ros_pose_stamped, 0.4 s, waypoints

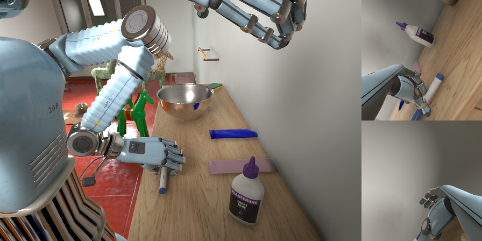R 555 -87 423, 36 69 -63, 81 -56 -14, 108, tips 16 23 126, 25 155 127, 7 155 127, -11 156 122, -28 156 103. L 401 29 18, 8 41 -91, -100 3 -8, 34, tips 16 -64 127, 25 -114 127, 6 -115 127, -11 -115 122, -28 -118 106. Camera 461 -409 426, -1 88 -48, 100 -1 -4
right_pose: {position: {x: 0.5551, y: -0.0873, z: 0.4232}, orientation: {x: -0.813, y: -0.392, z: -0.346, w: 0.255}}
right_gripper: {position: 0.1080}
right_thumb: {thumb_x: 0.0161, thumb_y: 0.0228, thumb_z: 0.1263}
right_index: {index_x: 0.0249, index_y: 0.1553, index_z: 0.1273}
right_middle: {middle_x: 0.0065, middle_y: 0.1551, middle_z: 0.1273}
right_ring: {ring_x: -0.0114, ring_y: 0.1558, ring_z: 0.1225}
right_little: {little_x: -0.0280, little_y: 0.1559, little_z: 0.1030}
left_pose: {position: {x: 0.4012, y: 0.0290, z: 0.0185}, orientation: {x: -0.684, y: 0.697, z: 0.120, w: 0.177}}
left_gripper: {position: 0.0337}
left_thumb: {thumb_x: 0.0162, thumb_y: -0.0639, thumb_z: 0.1271}
left_index: {index_x: 0.0248, index_y: -0.1137, index_z: 0.1272}
left_middle: {middle_x: 0.0063, middle_y: -0.1147, middle_z: 0.1271}
left_ring: {ring_x: -0.0112, ring_y: -0.1151, ring_z: 0.1224}
left_little: {little_x: -0.0276, little_y: -0.1179, little_z: 0.1060}

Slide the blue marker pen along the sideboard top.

right_pose: {position: {x: 0.5550, y: -0.0870, z: 0.4234}, orientation: {x: -0.813, y: -0.392, z: -0.346, w: 0.255}}
left_pose: {position: {x: 0.4015, y: 0.0288, z: 0.0144}, orientation: {x: -0.684, y: 0.697, z: 0.119, w: 0.177}}
left_gripper: {position: 0.0336}
left_thumb: {thumb_x: 0.0162, thumb_y: -0.0642, thumb_z: 0.1266}
left_index: {index_x: 0.0247, index_y: -0.1140, index_z: 0.1277}
left_middle: {middle_x: 0.0063, middle_y: -0.1140, middle_z: 0.1270}
left_ring: {ring_x: -0.0112, ring_y: -0.1149, ring_z: 0.1224}
left_little: {little_x: -0.0276, little_y: -0.1178, little_z: 0.1060}
